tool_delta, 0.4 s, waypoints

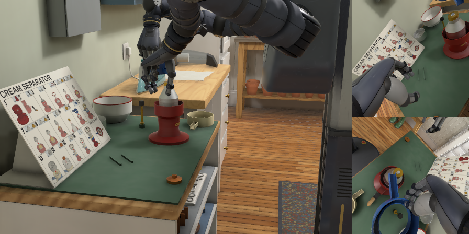R -76 251 1591, 4 96 28, -13 28 -95, 0, tips 15 40 124, 24 53 125, 6 54 125, -10 43 56, -22 42 51. L -45 269 1241, 0 100 0, 79 0 -61, 39, tips 15 -19 124, 23 -74 125, 6 -74 125, -10 -41 66, -21 -40 59. Base. Camera 517, 0 27 96, 100 0 0

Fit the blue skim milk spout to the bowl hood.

R512555466500514549501t501516494i498493497m500493497r500500500l500500501 L500500500500500500501t500499500i500500500m500500500r500500500l500500500 B500500500
